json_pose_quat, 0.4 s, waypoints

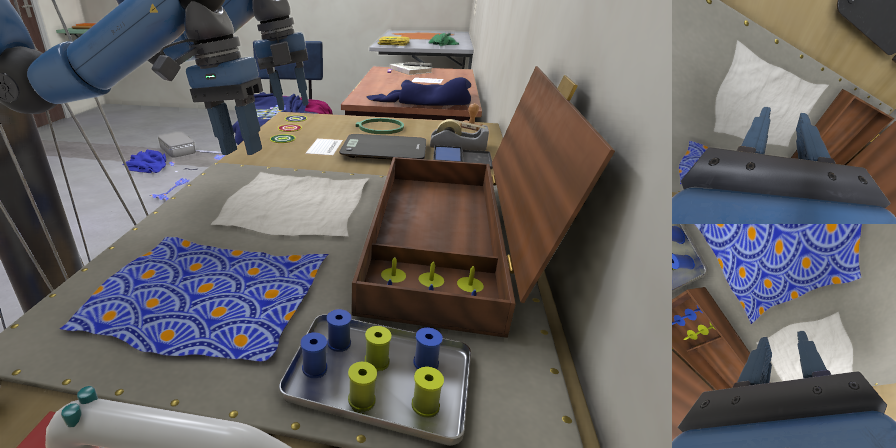R 541 -168 183, 15 -1 -99, -96 23 -15, 38. L 542 97 187, 18 1 -98, 94 28 17, 38. Base. Camera 833 -790 411, -19 85 -48, 98 22 -1
{"right": {"position": [0.541, -0.168, 0.183], "rotation": [0.057, -0.619, 0.781, -0.053], "gripper": 0.038}, "left": {"position": [0.542, 0.097, 0.187], "rotation": [0.069, 0.597, 0.797, 0.055], "gripper": 0.038}, "base": [0.000, 0.000, 0.000]}

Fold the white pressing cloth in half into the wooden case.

{"right": {"position": [0.563, -0.103, 0.195], "rotation": [0.050, -0.717, 0.693, -0.051]}, "left": {"position": [0.558, 0.123, 0.193], "rotation": [0.058, 0.690, 0.719, 0.054]}}
